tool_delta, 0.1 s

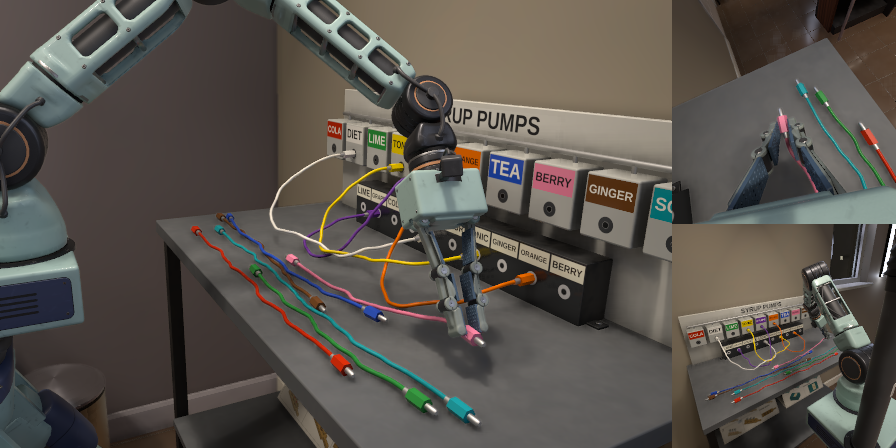R 162 293 643, 17 84 -51, -95 0 -32, 15. Base. Camera 1221, 1 27 96, 100 -2 0

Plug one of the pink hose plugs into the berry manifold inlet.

R510496479510499484485 B500500500
